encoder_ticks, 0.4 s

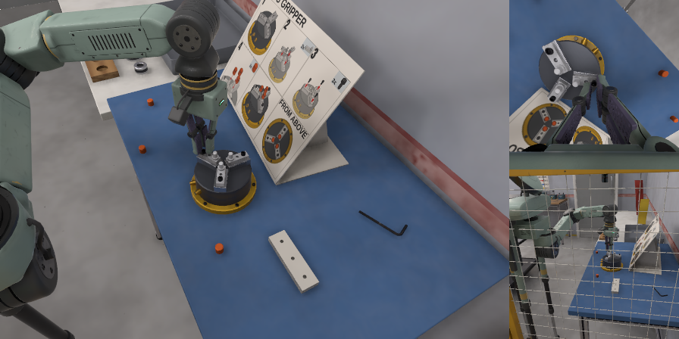R joints -85 106 68 117 65 101 105, 582 148 104, 0 0 -100, -61 79 0, 8. Torso joints 592. Camera 419 -334 601, 33 57 -75, 88 -47 4
1077,3259,2818,3384,2784,3200,3239,8,592

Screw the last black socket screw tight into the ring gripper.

1058,3301,2840,3387,2760,3158,3234,14,592
